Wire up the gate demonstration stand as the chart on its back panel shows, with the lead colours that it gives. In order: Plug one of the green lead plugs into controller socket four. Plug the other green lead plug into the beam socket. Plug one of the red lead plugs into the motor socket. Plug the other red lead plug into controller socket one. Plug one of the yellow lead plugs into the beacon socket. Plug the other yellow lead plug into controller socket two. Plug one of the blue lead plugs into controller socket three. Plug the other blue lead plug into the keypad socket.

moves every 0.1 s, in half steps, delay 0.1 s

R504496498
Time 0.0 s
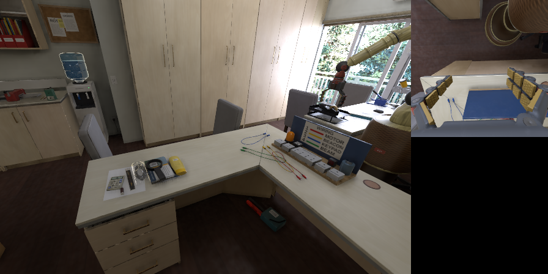C528 R750598587500600500545500411132e829470551

B502498500
B508493500
R500498500 B517487500
B526480500
B533475500
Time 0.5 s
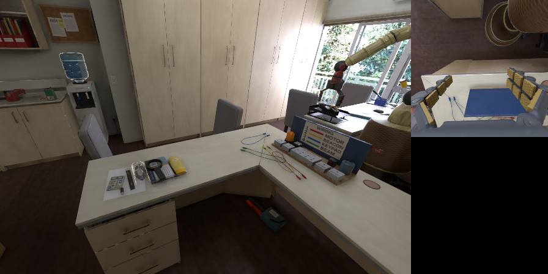C528 R745598588499600500545501411132e824470552

B538470501
B541467501
B543465501
B544466500
B542467500
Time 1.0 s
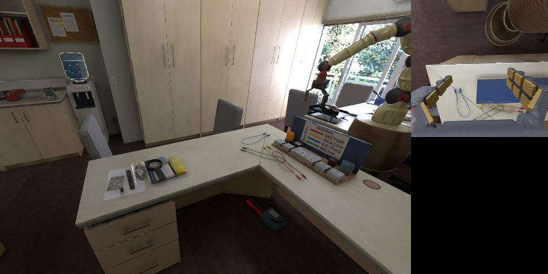C528 R718598593500600500545500411132e800470557

B538470500
B532475501
B525480500
B517486500
B509493500
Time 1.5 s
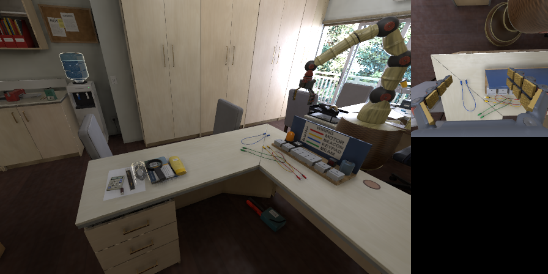C528 R697598597500600500545500411132e778469561

B502497500
B500496500
B499492500
B499487500
B500482500
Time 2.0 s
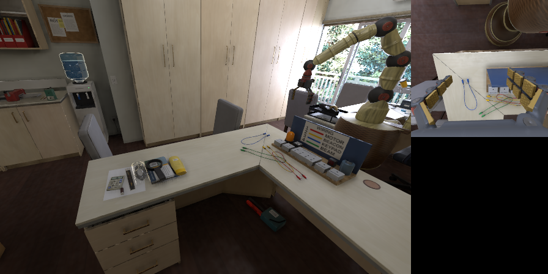C528 R695598599499600500545501411132e774469563

B500478500
B500474500
B500470500
B500466500
B499462500
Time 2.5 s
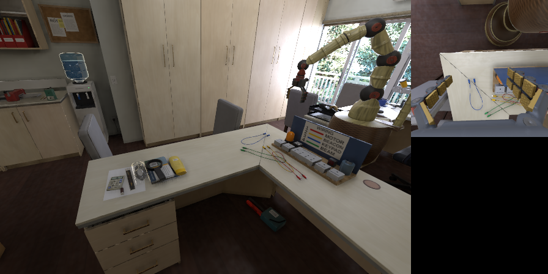C528 R689598611500600500545500411132e768470574

B499459500
B500456500
B500452500
B500449500
B500447500
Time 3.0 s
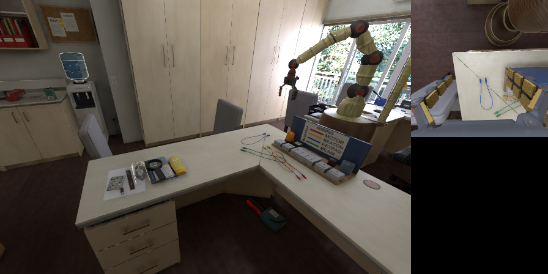C528 R679598631500600500545500411132e759470594

B500444500
B499441500
B499439500
B500438500
B500436500
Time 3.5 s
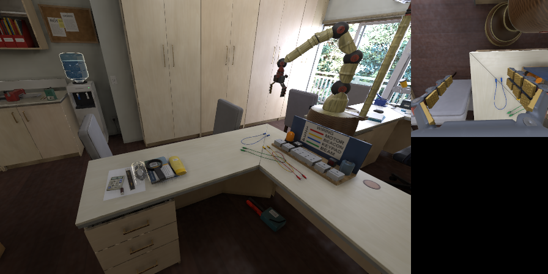C528 R665598659500600500545500411132e746470620

B500435500
B499434500
B499433500
B500432500
B500432500
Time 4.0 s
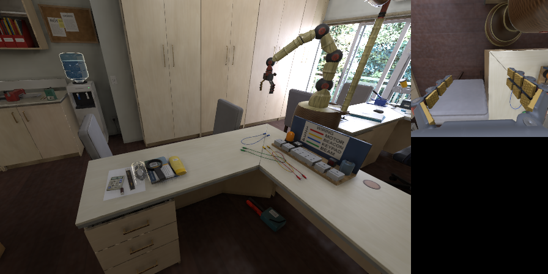C528 R650598689500600500545500411132e731470651

B499433500
B499433500
B500433500
B500434500
B500435500
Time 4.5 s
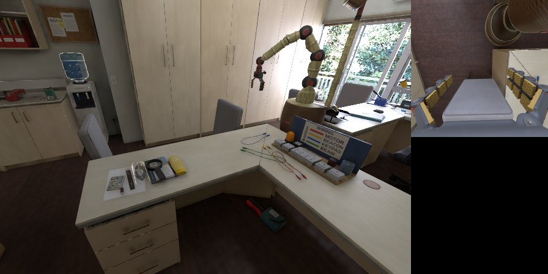C528 R635598721500600500545500411132e715470682

B500437500
B500439500
B499441500
B499442500
B500445500
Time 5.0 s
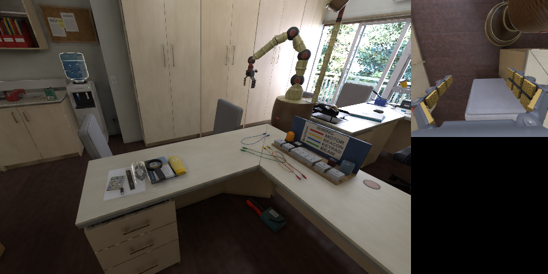C528 R620598749500600500545500411132e701470711

B500448500
B500451500
B499454500
B499457500
B500460500
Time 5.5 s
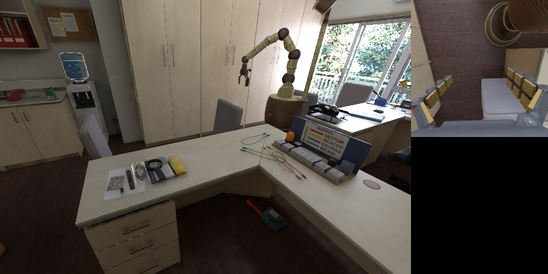C528 R609598772500600500545500411132e689470735

B500464500
B500468500
B500472500
B500476500
B500480500
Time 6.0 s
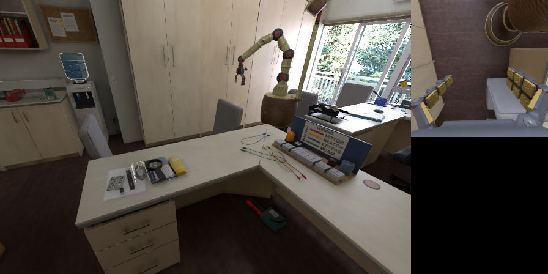C528 R601598788500600500545500411132e681469751

B500484500
B500488500
B500493500
hold
B500498502
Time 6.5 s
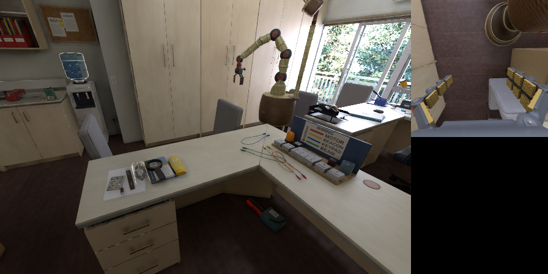C528 R598598794500600500545500411132e677469758

B500495505
B500490509
B500486512
B500483516
B500479520
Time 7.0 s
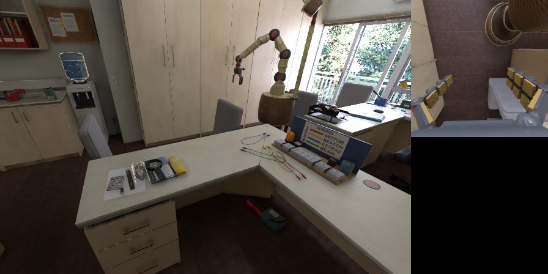C528 R595598794500600500548500412132e675470761

B501475523
B501471526
B501468530
B501464534
B501461537
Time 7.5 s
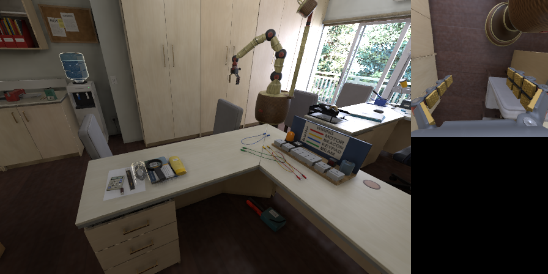C528 R584598795500600500556500417132e668470769

B501457539
B502454542
B502451545
B502449548
B502446550
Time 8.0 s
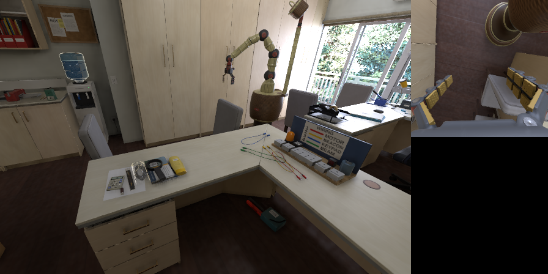C528 R566598795500600500568500426132e653470781

B503444552
B503441554
B503439556
B503438558
B504437559
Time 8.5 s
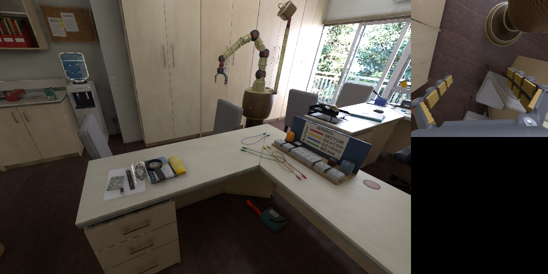C528 R544598791500600500581500441132e632470794

B504435560
B503434561
B503433562
B504432563
B504432563
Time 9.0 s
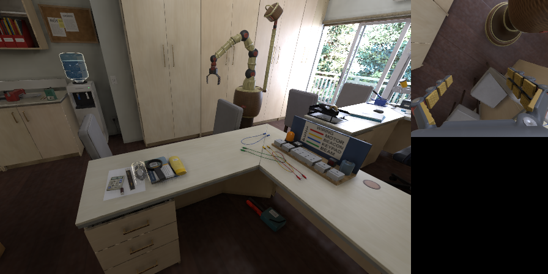C528 R520598781500600500592500460132e606470803

B504432563
B504432563
B504432563
B504433562
B504434561
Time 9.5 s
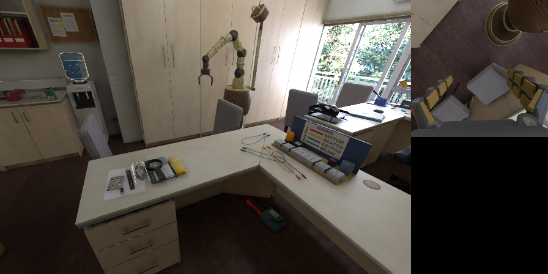C528 R498598766500600500598500482132e577470807

B504435561
B503436560
B503438558
B503439556
B503441554
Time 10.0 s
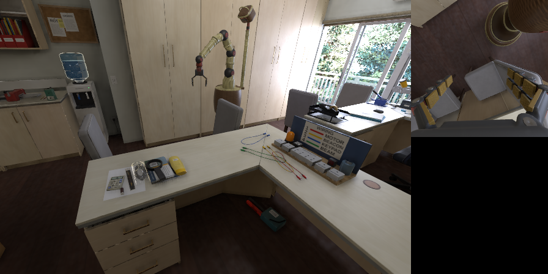C528 R481598747500600500600500503132e549470804

B503444552
B502446550
B502448548
B502451545
B502455542
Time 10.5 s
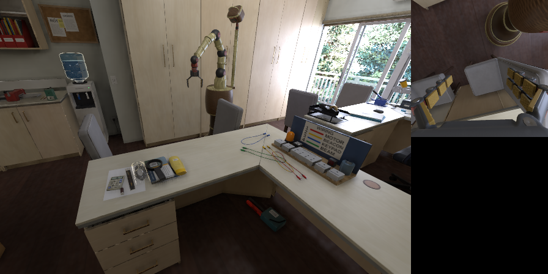C528 R470598728500600500598500522132e526470797

B502458539
B501460537
B501464534
B501467530
B501471526
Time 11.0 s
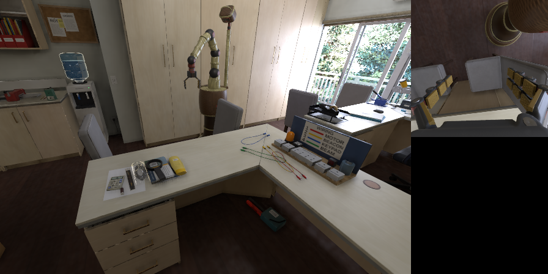C528 R464598713500600500594500534132e510470789

B501475523
B500479520
B500482517
B500486513
B500491509
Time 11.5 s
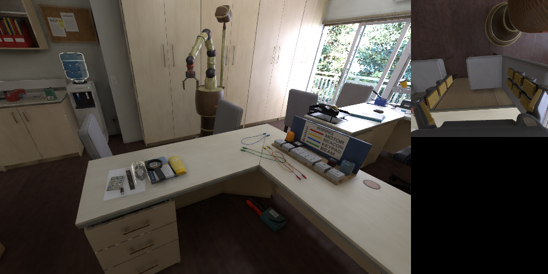C528 R462598705500600500591500541132e501469783

B500495505
hold
hold
hold
hold
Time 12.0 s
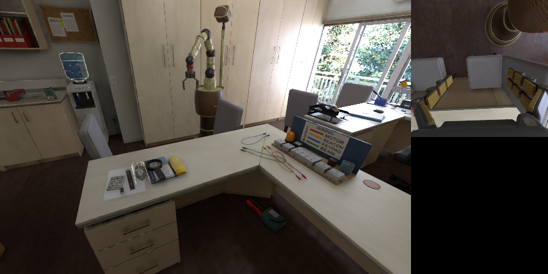C528 R462598704500600500590500543132e500469782

hold
B500499500
B500496500
B500493500
B500490500
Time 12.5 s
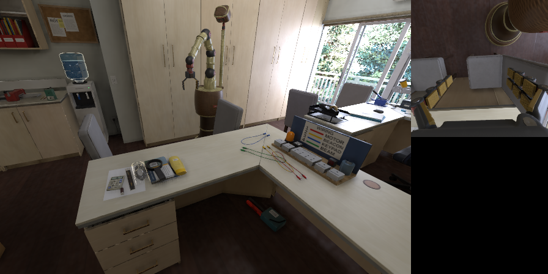C528 R461598703500600500590500543132e499470781

B500487500
B500483500
B500480500
B500477500
B500474500
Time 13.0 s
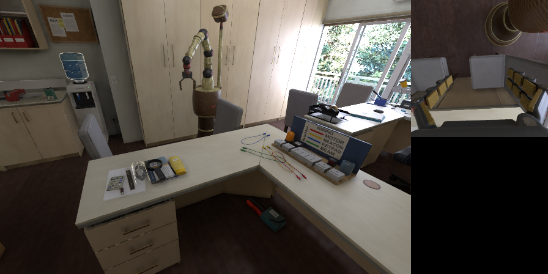C528 R453598700500600500591500543132e492470778

B499471500
B499468500
B500465500
B500462500
B500459501
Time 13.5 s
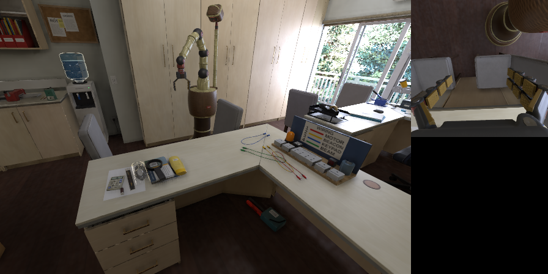C528 R438598693500600500591500543132e478470772

B500457501
B499455500
B499452500
B499449500
B500447500
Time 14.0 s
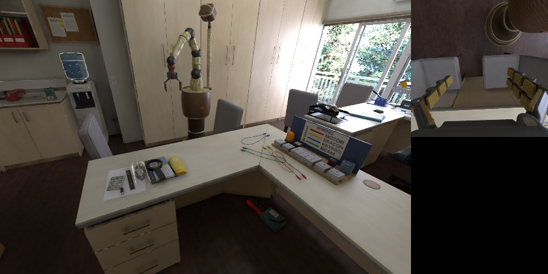C528 R417598683500600500590500543132e457470762

B500446500
B500444500
B499442500
B499440500
B499438500
